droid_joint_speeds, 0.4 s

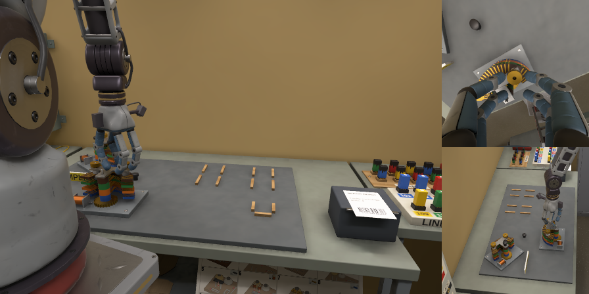R joints -26 31 127 0 23 128, 622 190 118, 0 0 -100, -21 -98 0, 32, tips 18 -24 146, 18 24 147, -18 22 146, -18 -22 146. Torso joints 498. Base. Camera 84 -312 388, 87 38 -31, 40 -92 1

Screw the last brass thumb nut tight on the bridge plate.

[0.08, 0.00, 0.01, -0.04, -0.01, -2.29, 0.75, 0.000, 0.000, 0.000, 0.000, 0.000, 0.000, 0.000, 0.004, 0.000, 0.000, -0.004, 0.002, 0.000, 0.000, 0.000, 0.000]
